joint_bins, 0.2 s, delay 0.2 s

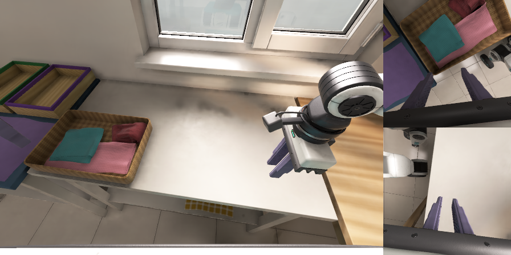R joints 95 61 -97 134 90 -86 -10, 325 -220 891, 0 0 -100, 99 -11 0, 24. L joints 78 84 -66 109 90 -102 -6, 383 454 962, 2 5 -100, -50 -86 -5, 70. Torso joints 334. Base. Head 0 52. Camera 145 0 1296, 61 0 -79, 0 -100 0

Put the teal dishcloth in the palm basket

done
